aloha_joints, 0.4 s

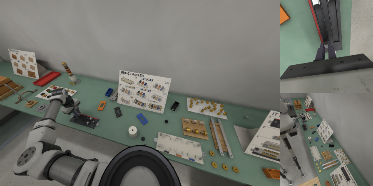R joints -84 77 87 66 103 87 -56, 645 489 51, 0 0 -100, -96 27 0, 12. Torso joints 676. Base. Head 0 46. Camera 251 0 689, 70 0 -72, 0 -100 0
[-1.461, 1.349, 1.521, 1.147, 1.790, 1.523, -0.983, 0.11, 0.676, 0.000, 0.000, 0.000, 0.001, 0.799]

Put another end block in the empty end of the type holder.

[-1.456, 1.339, 1.528, 1.134, 1.796, 1.509, -0.977, 0.00, 0.676, 0.000, 0.000, 0.000, 0.001, 0.799]
